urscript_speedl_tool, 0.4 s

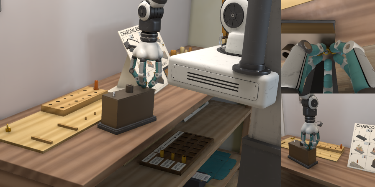R 44 441 1594, 0 100 0, 100 0 -7, 24, tips 0 -20 147, 19 -7 147, 12 16 147, -12 16 146, -19 -6 146. Base. Camera 580, 2 29 96, 100 -6 0

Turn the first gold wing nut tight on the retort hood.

speedl(in_tool([0.002, -0.001, -0.022, 0.00, 0.00, -0.08]), a=5)
rq_move(216)
set_thumb([0.000, 0.000, 0.000])
set_index([0.000, 0.000, 0.000])
set_middle([0.000, 0.000, 0.000])
set_ring([0.000, 0.000, 0.000])
set_little([0.000, 0.000, 0.000])
set_base([0.000, 0.000, 0.000])
